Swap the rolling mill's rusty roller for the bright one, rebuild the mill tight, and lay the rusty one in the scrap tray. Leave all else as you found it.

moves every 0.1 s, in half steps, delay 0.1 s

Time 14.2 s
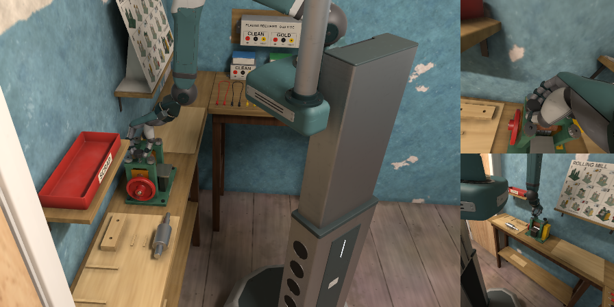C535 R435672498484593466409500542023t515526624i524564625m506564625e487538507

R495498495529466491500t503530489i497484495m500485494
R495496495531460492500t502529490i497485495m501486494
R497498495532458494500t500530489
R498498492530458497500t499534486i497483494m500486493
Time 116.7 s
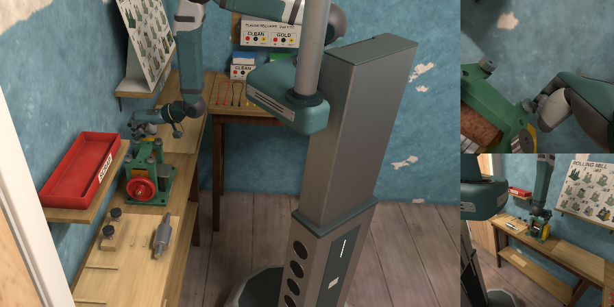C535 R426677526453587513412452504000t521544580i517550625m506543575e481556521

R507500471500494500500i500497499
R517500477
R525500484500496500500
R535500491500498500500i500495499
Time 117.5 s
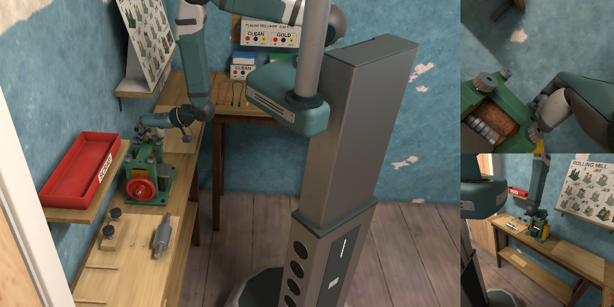C535 R434676522452587513413452503000t521544580i517549625m506543575e481556518

R465502540i500499500
R458498504502500500500
R467498483502496501500i499503501
R482498478500494500500
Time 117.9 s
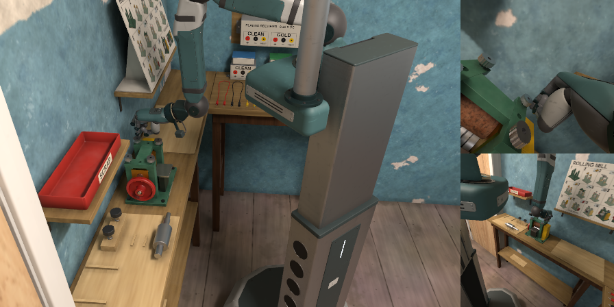C535 R428677528453587514412452506000t521544580i517546624m506543575e481556523

R495500472500494500500i500501500
R501500469500494500500
R507500471500496500500i501495498
R518498479500496500500i501495499
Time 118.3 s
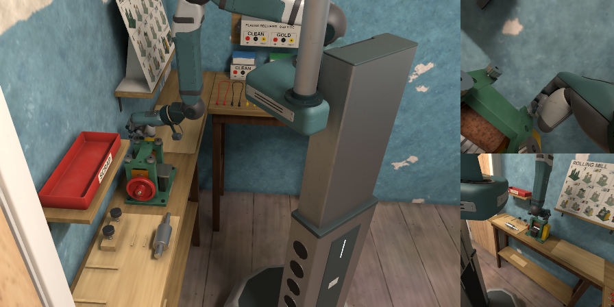C535 R426677523452587512412452502000t521544580i517552626m506543575e481556520

R525498484i501495499
R535500491i501493498
R542500502500502500500
R540500527500506500500
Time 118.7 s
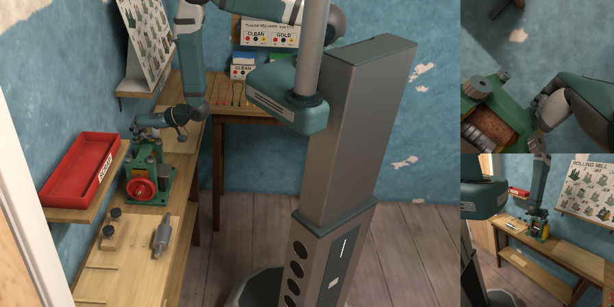C535 R431676519452587511412452501000t521544580i517553626m506543575e481556518

R527500551500512500500i500492497
R492502551500510500500i500499499
R463502534500506498500
R455498511
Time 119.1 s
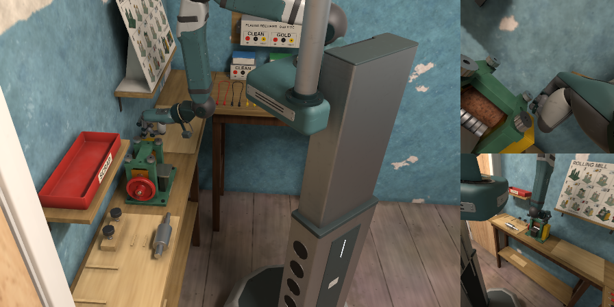C535 R432677529453587514413452506000t521544580i518544623m506543575e481556523

R463496499500498500500
R479498499
hold
hold
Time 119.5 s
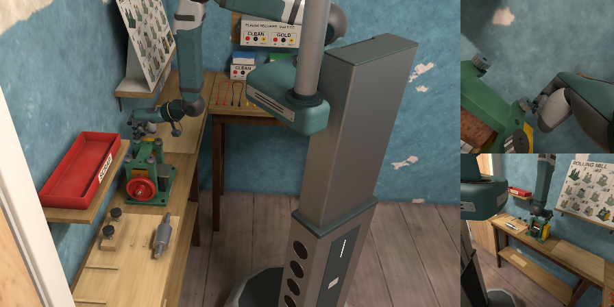C535 R426676529453587514412452506000t521544580i518544623m506543575e482556523

hold
R504500483500496500500
R504500466500492500500
R505500464500492500500i500502501
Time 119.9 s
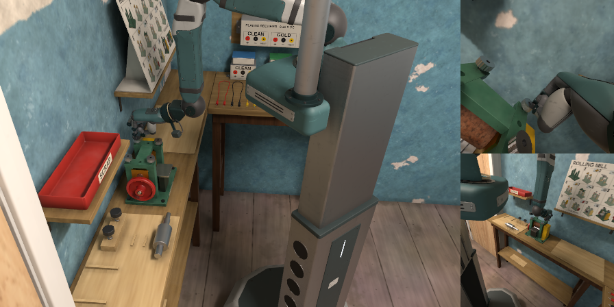C535 R426676527453587513412452505000t521544580i517547624m506543575e481556522

R510500467500494500500i500499500
R520500474500496500500
R527500483
R535500493
